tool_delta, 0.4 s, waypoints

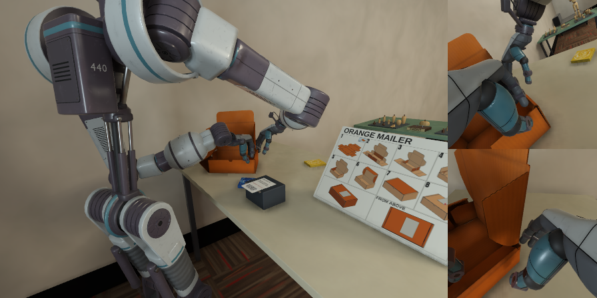R 177 404 1244, -42 87 -24, -30 11 95, 69, tips 21 13 153, 30 101 155, 6 104 154. L 99 390 1111, 26 93 27, -49 37 -79, 29, tips 22 -27 153, 29 -65 149, 6 -87 154. Base. Camera 481, -3 29 96, 100 9 0

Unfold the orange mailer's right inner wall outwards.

R510498494517504527507t500498500i500505500m500503500 L491512527473515478509t499498500i500476505 B500500500
